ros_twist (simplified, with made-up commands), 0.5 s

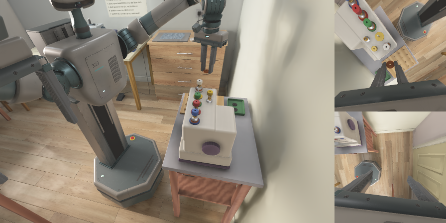R 404 -446 472, 0 0 -100, 0 -100 0, 128. L 549 191 329, 0 1 -100, -96 28 0, 29. Base. Camera 710 -507 693, -37 66 -66, 90 43 -7

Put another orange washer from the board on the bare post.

right_twist: {linear: {x: 0.000, y: -0.002, z: -0.001}, angular: {x: 0.00, y: 0.00, z: 0.00}}
right_gripper: {position: 0.128}
left_twist: {linear: {x: -0.002, y: -0.185, z: -0.020}, angular: {x: 0.00, y: -0.01, z: -0.12}}
left_gripper: {position: 0.023}
cmd_vel: {linear: {x: 0.000, y: 0.000}, angular: {z: 0.000}}
